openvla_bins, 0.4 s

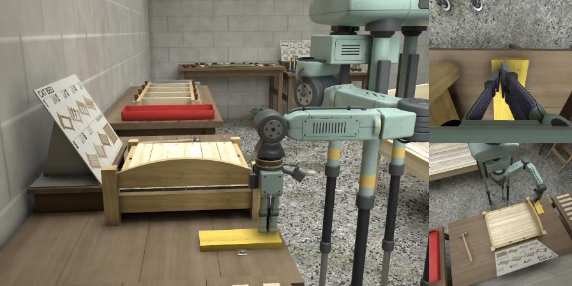R 127 198 997, 0 96 27, 8 26 -96, 2. Base. Camera 489, -1 -96 -26

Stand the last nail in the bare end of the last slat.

128 117 125 128 128 128 0 128 128 128
